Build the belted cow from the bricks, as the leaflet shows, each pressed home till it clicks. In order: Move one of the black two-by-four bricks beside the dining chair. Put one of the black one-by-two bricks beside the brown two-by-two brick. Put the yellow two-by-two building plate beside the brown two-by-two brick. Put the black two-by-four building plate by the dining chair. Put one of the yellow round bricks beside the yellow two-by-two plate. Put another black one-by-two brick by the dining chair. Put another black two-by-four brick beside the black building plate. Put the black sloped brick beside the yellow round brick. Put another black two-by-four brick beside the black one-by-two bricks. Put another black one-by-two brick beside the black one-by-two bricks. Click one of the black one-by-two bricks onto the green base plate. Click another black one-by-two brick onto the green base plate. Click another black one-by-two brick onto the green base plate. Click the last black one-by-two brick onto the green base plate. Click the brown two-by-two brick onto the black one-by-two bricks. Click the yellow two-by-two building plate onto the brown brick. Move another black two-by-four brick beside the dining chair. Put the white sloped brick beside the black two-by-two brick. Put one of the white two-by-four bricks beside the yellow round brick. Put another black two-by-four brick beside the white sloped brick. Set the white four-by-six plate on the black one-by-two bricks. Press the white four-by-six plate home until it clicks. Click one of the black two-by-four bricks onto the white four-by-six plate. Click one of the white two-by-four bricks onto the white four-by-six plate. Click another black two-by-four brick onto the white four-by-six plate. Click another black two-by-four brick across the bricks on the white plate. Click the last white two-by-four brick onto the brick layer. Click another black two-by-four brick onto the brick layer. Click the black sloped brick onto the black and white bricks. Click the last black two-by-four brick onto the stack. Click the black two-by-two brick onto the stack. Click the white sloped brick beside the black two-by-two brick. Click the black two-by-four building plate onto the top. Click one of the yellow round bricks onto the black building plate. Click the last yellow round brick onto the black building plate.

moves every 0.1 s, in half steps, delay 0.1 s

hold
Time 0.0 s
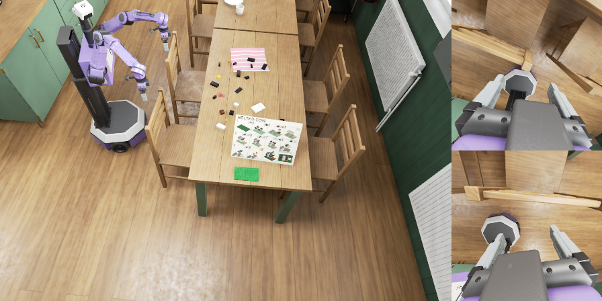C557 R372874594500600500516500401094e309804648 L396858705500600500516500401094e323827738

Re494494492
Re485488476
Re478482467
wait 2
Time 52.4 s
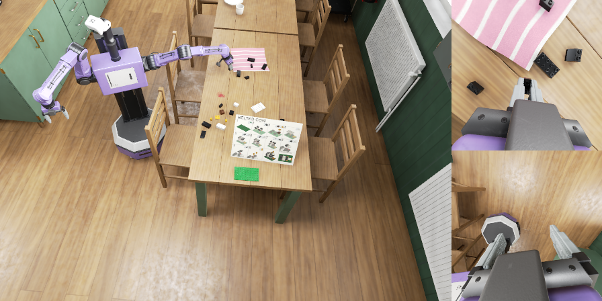C557 R248873534500600500407500464094e282801608 L519910708531594517549500413014e437833657

L446506353498522501500
L446504353498520501500
L449504354500520500500
L449504354501520502500e429482421
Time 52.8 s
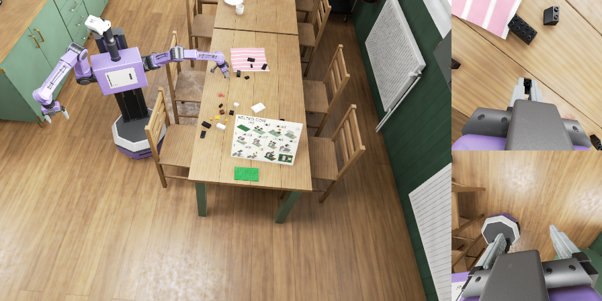C557 R248873534500600500407500464094e282801608 L511911686532594513539500408014e427826643

L449506354501522502500e427488425
L447506355498520501500e426492430
L447506355498520501500
L447504355498520501500
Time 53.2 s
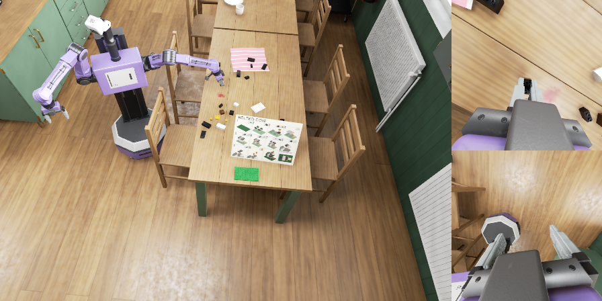C557 R248873534500600500407500464094e282801608 L503911663533594510529500404014e416823631

L448504357498522501500
L449504358500520500500
L452508369500520500500
L457512382500516500500e445514459
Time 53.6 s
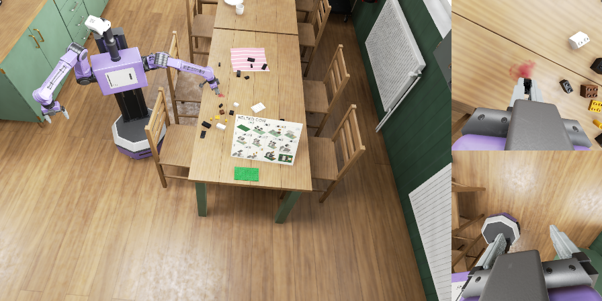C557 R248873534500600500407500464094e282802608 L495912641534594506518500402014e404823623

L469520411498512501500
L479530441498508501500
L488538467
L494540482
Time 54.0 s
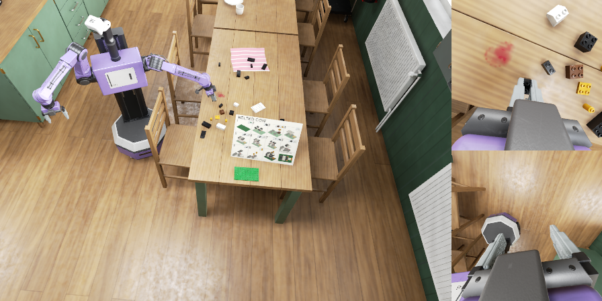C557 R248874533500600500407500464094e282801608 L490915627534594504512500401014e397825617

L497530492500502500500
hold
hold
hold
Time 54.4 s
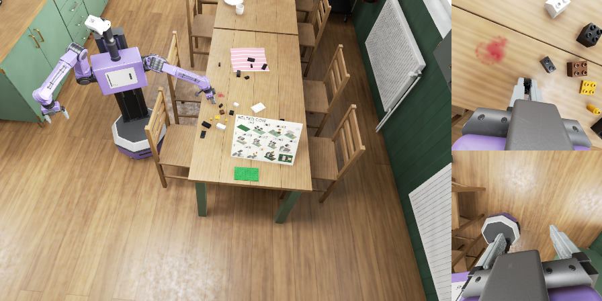C557 R247873534500600500407500464094e282801608 L489919626535594504511500401014e398826616

hold
hold
L501504502501500502513
hold
hold
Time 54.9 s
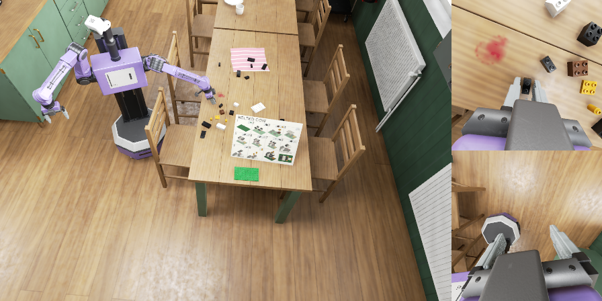C557 R248874534500600500407500464094e282801608 L489920626534594504511500401027e398826616

hold
L500494500
L500470500
L504444505499500498540
L517428530499502498540e496474521
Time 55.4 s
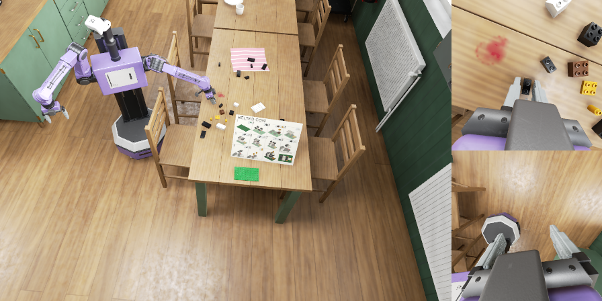C557 R248873534500600500407500464094e282801608 L489919626534594504511501401027e398826616

L534430559500504500540e518470534
L552452593500506500520e549476546
L566476613500506500500
L572494624500508500500
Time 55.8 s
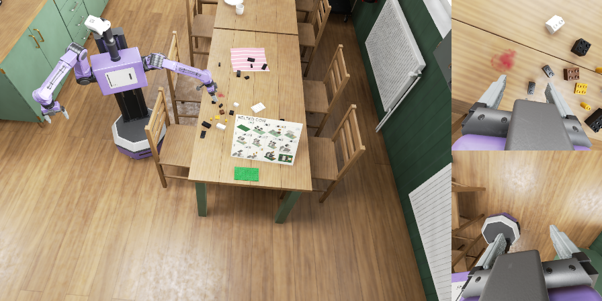C557 R247874533500600500407500464094e282801608 L493908633534594503509500400083e399822621

L574500627500508500500
L573502628500508500500
L572502631500508500500e586508578
L573504628500508500500
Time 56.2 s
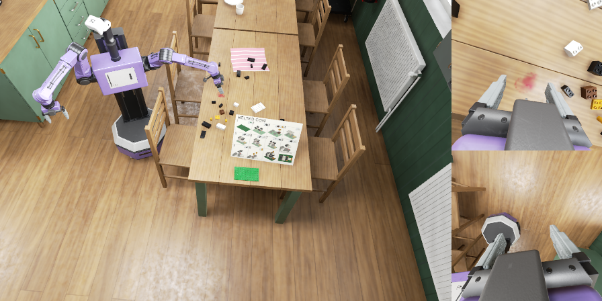C557 R248873534500600500407500464094e282801608 L506908654534594501504500400083e416820635

L574504630500508500500
L573504628502508499500
L574502630502508499500
L574502630502508499500
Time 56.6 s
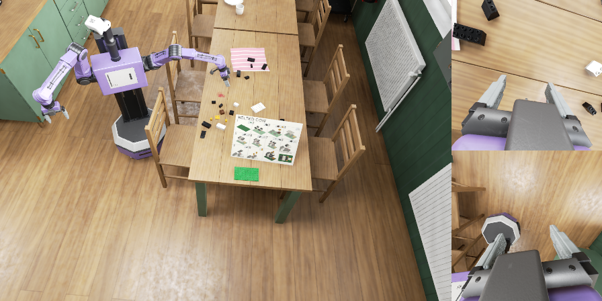C557 R248873534500600500407500464094e282801608 L516908671534594500500500400083e426823645

L573502628
L573504628499506498500
L572504624500506497500
L562510606500508497500
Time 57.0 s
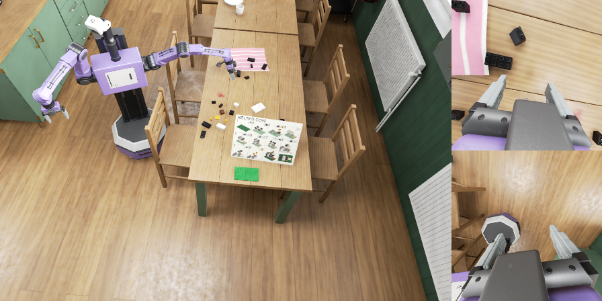C557 R248873534500600500407500464094e282801608 L529909694533594498496500400083e438832666

L549516583
L531514552
L516508525
hold
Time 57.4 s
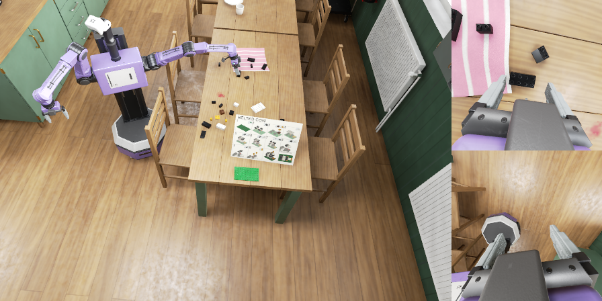C557 R248873534500600500407500464094e282801608 L536911706534594497493500400083e443840675

L501498502500500500500
hold
hold
hold
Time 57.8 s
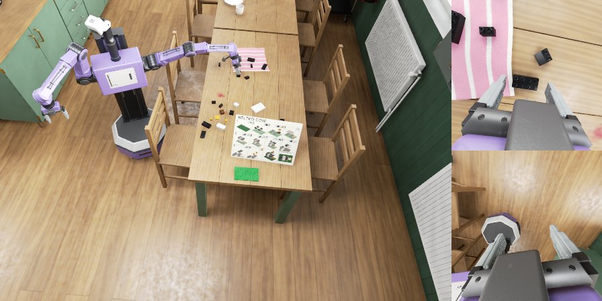C557 R248873534500600500407500464094e282801608 L537911707534594498493500400083e443841676

L501518502500500500495
L501534502500498500500e507520492
L501548502e509524496
L500550500
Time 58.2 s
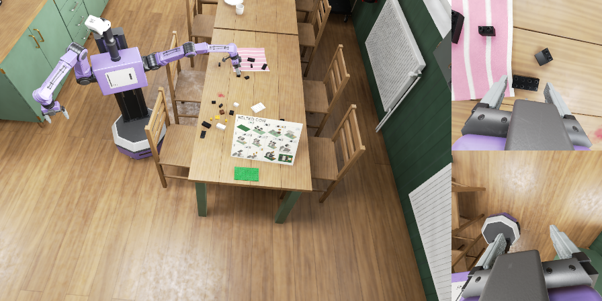C557 R247873534500600500407500464094e282801608 L537913707534594498493500400078e443843676

L500538500
hold
hold
hold
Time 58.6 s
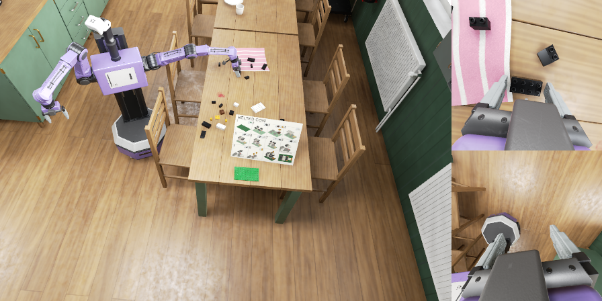C557 R248873534500600500407500464094e282801608 L537919707534594498494500400078e445845676

hold
L500500500500500500460
L500498500500500500460
L500498500500500500460
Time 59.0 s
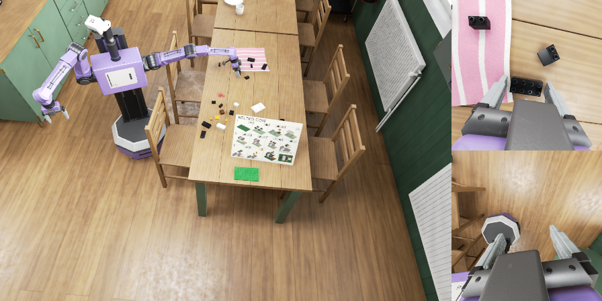C557 R248873534500600500407500464094e282801608 L537920707534594498494500400062e445846676

L500498500500500500490
L499484498500500500490
L498458494500500500490
L491440472500502500500
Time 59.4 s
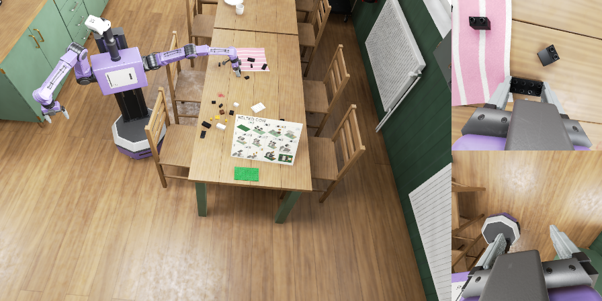C557 R248873534500600500407500464094e282801608 L537919707534594498494500400062e445845676

L480438433500506500500
L470454395500510500500
L461472370500512500500
L458488359500514500500e458444407
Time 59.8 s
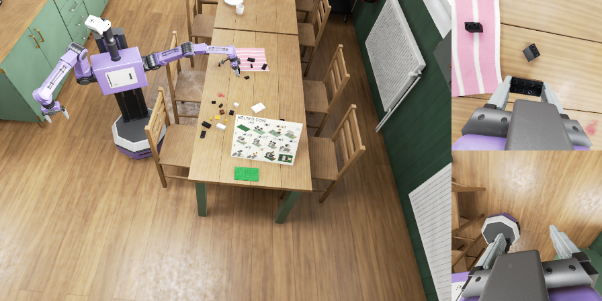C557 R248873534500600500407500464094e282801608 L535910697534594497491500400062e441838670

L457496355500514500500
L456498353500514500500
L455498352500514503500
L455498352500514503500
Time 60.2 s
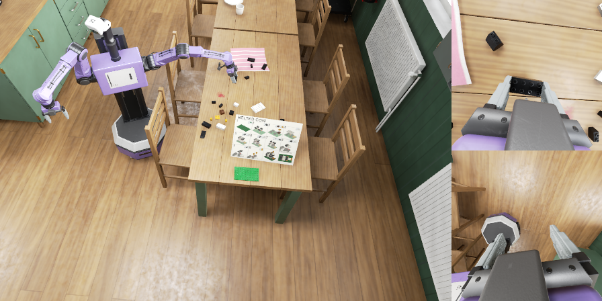C557 R248873534500600500407500464094e282801608 L528909675535594495484500401062e435829656

L456498353500514503500
L456498353500514500500e452486426
L456498353500514500500e451490427
L456498353500514500500e450496430
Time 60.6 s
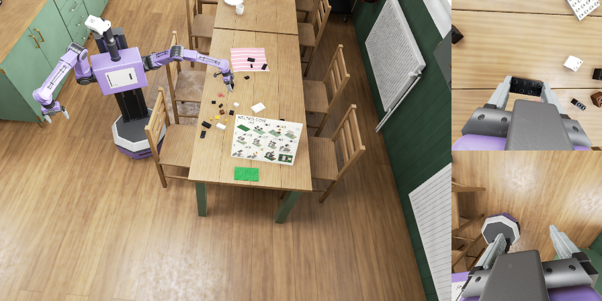C557 R248873534500600500407500464094e282802608 L520909649534594492475501403062e425825641

L456498353498514501500e452498436
L456498353498514501500
L456498353498514501500
L456498353500514500500
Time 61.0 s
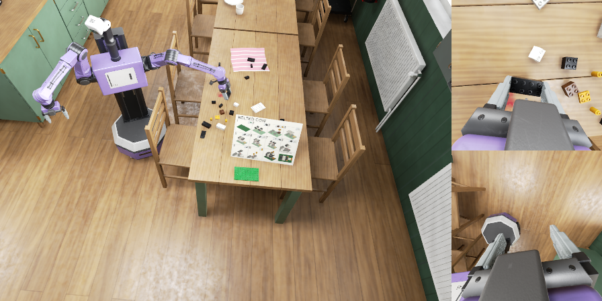C557 R248873534500600500407500464094e282801608 L514908629533594490469500405062e420825634

L456498353500514500500
L456498353500512500500
L456498353498512501500e463524450
L456498353498514501500e467530452
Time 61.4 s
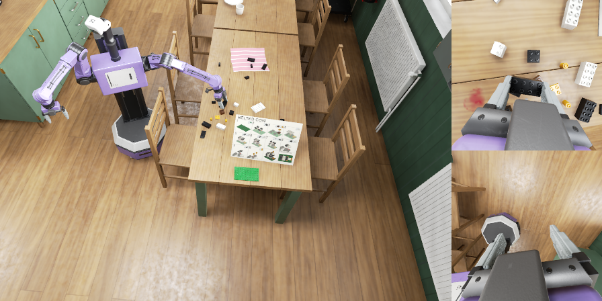C557 R248873534500600500407500464094e282801608 L507908607532594488463501407062e413826625

L456498353500514500500
L456500353500514500500
L456498353500514500500
L456498353498514501500
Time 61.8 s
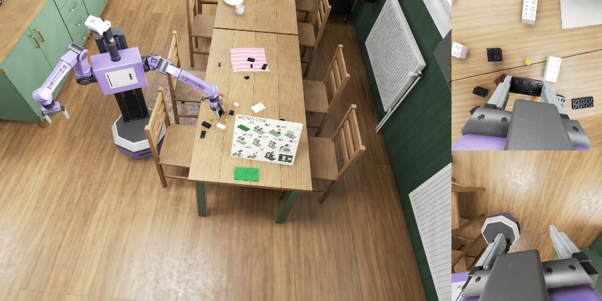C557 R248873534500600500407500464094e282802608 L500908581531594485455501411062e407833617

L457498355498514501500
L460502365498512501500
L466510383499510498500
L473520410499508498500
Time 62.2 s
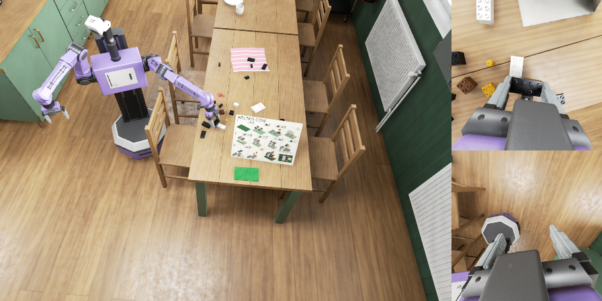C557 R248873534500600500407500464094e282802608 L494908562529594483450500413062e407838613

L483530440499506498500
L489536466
L495542484
L497544492
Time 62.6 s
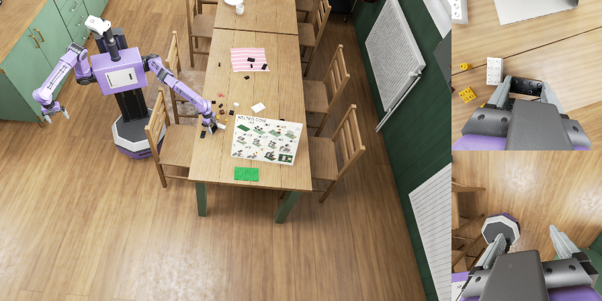C557 R248873534500600500407500464094e282802608 L491912552529594482447500415062e408845611

L500544497e500526490
L500538500
L500526500
hold
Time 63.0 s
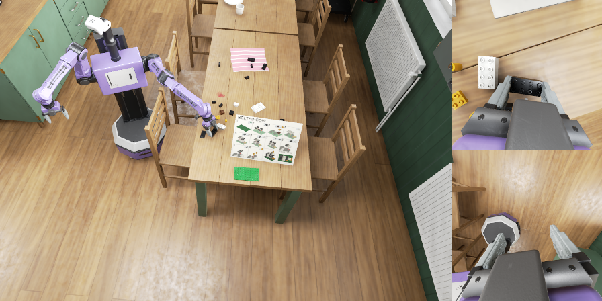C557 R248873533500600500407500464094e282801608 L491919552529594482447500415062e408849609

hold
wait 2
L500502500
L500502500500502500513
hold
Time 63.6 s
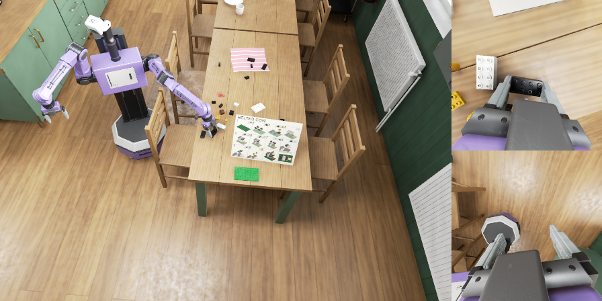C557 R248873534500600500407500464094e282801608 L491920552529594482447500415067e408849609

hold
L500498500500500500500
L500494500
L500472500
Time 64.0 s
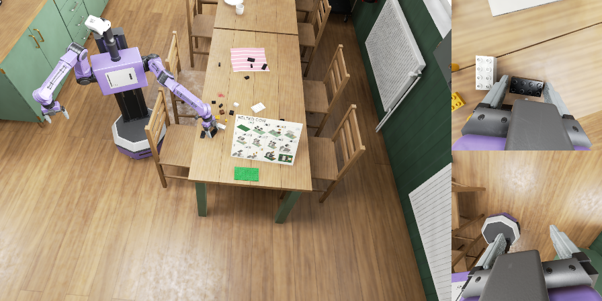C557 R248873534500600500407500464094e282801608 L491920552529594482447500415075e408849609

L502450503
L515428524500496500500
L530422547500490500500
L549438576500484500500
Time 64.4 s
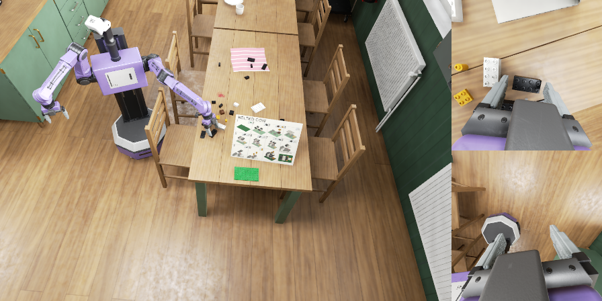C557 R248873533500600500407500464094e282801608 L492911554529594482448500414075e408844611

L563460598500480500500
L571478612501476502500
L573486615501476502495e530484527
L574488617500476500500
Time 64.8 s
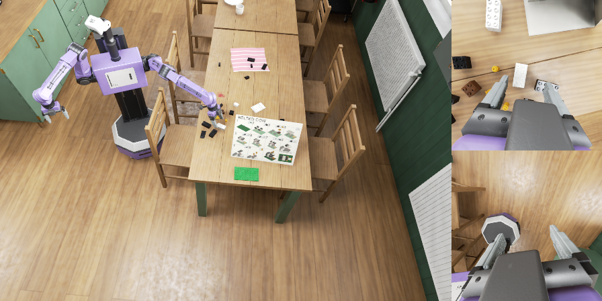C557 R248873534500600500407500464094e282801608 L503906570531594486458500409071e412839616

L571490612500476500500
L562498596500480500500
L546506575502484499500
L530510547502490499500
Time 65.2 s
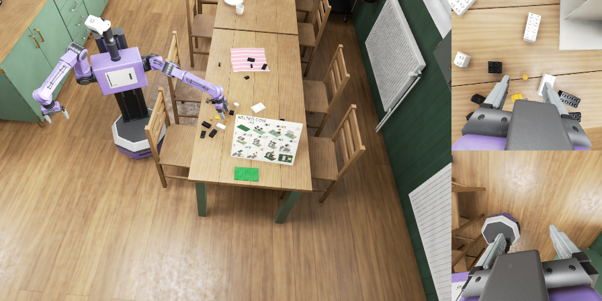C557 R248873534500600500407500464094e282801608 L513905585532594489469500405070e418839620

hold
hold
hold
hold
B498500497
